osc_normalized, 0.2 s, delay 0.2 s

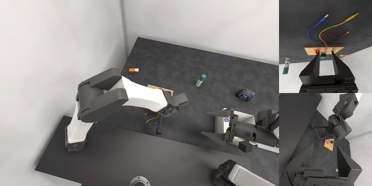R 223 -198 208, 27 83 -49, 80 10 60, 75. L 335 -16 47, 66 16 -73, -20 98 4, 39. Camera 19 15 709, 48 11 -87, 22 -97 0

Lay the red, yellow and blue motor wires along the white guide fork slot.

[0.000, 0.000, 0.000, 0.000, 0.000, 0.000, -1.00, 0.004, 0.001, -0.067, -0.015, 0.007, 0.015, -0.04]
